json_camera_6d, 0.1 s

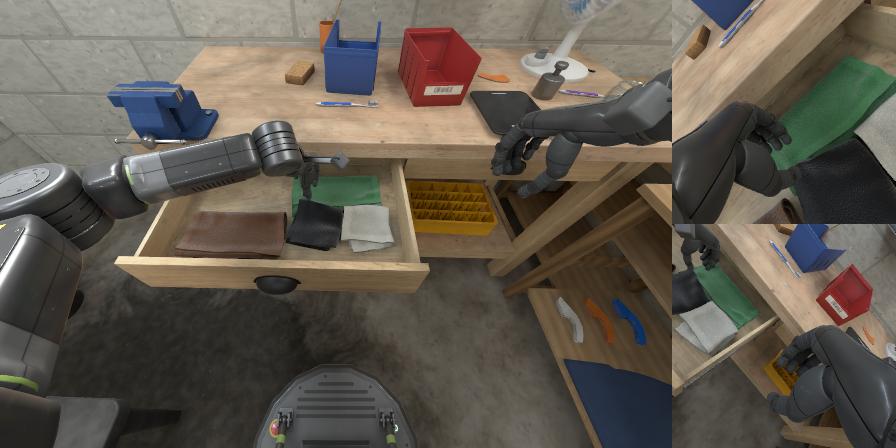R 273 -71 379, 0 59 81, -31 -77 56, 35, tips 15 22 124, 21 72 125, 4 72 125, -12 72 121, -28 75 109. L -64 -90 622, 0 58 81, -15 80 -58, 30, tips 15 -25 124, 21 -69 125, 4 -69 125, -12 -70 121, -27 -72 110. Base. Head 0 46. Camera 1269, 0 -59 -81
{"right": {"position": [0.273, -0.071, 0.379], "rotation": [-0.951, 0.249, -0.186, -0.311, -0.769, 0.558], "gripper": 0.035, "thumb": [0.015, 0.022, 0.124], "index": [0.021, 0.072, 0.125], "middle": [0.004, 0.072, 0.125], "ring": [-0.012, 0.072, 0.121], "little": [-0.028, 0.075, 0.109]}, "left": {"position": [-0.064, -0.090, 0.622], "rotation": [0.988, 0.122, -0.092, -0.153, 0.804, -0.575], "gripper": 0.030, "thumb": [0.015, -0.025, 0.124], "index": [0.021, -0.069, 0.125], "middle": [0.004, -0.069, 0.125], "ring": [-0.012, -0.070, 0.121], "little": [-0.027, -0.072, 0.110]}, "base": [0.000, 0.000, 0.000], "head": [0.001, 0.799]}

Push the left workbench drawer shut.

{"right": {"position": [0.273, -0.071, 0.379], "rotation": [-0.951, 0.249, -0.186, -0.311, -0.770, 0.558], "gripper": 0.035, "thumb": [0.015, 0.022, 0.124], "index": [0.021, 0.072, 0.125], "middle": [0.004, 0.072, 0.125], "ring": [-0.012, 0.072, 0.121], "little": [-0.028, 0.075, 0.109]}, "left": {"position": [-0.064, -0.090, 0.622], "rotation": [0.988, 0.123, -0.092, -0.153, 0.803, -0.576], "gripper": 0.031, "thumb": [0.031, -0.032, 0.123], "index": [0.021, -0.083, 0.125], "middle": [0.004, -0.076, 0.127], "ring": [-0.013, -0.072, 0.122], "little": [-0.027, -0.072, 0.110]}, "base": [0.000, 0.000, 0.000], "head": [-0.002, 0.798]}
